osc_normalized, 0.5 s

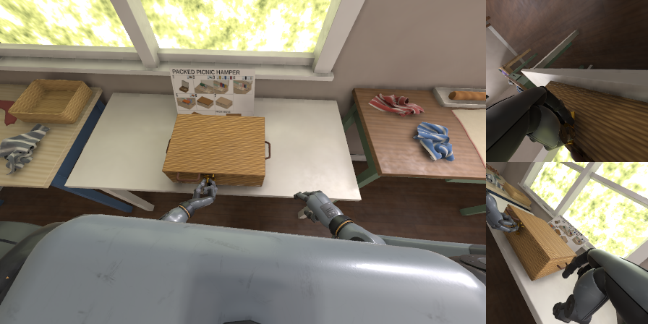R 289 -187 972, 29 17 -94, 81 49 34, 29, tips 17 15 123, 26 77 125, 6 44 75, -13 40 66. L 370 190 872, 99 6 -10, 0 87 49, 2, tips 17 -38 123, 24 -57 124, 6 -58 125, -14 -42 56. Base. Head 6 63. Camera 114 7 1600, 45 5 -89, 10 -99 0

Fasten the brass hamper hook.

[0.000, 0.000, 0.000, 0.000, 0.000, 0.000, 0.40, 0.000, 0.000, 0.000, 0.000, 0.000, 0.000, 0.000, 0.000, 0.000, 0.000, 0.000, 0.000, 0.003, -0.021, 0.024, 0.196, 0.017, -0.030, 1.00, 0.000, 0.000, 0.000, 0.000, 0.000, 0.000, 0.000, 0.000, 0.000, 0.000, 0.000, 0.000, 0.000, 0.000, 0.000, 0.000, 0.000]
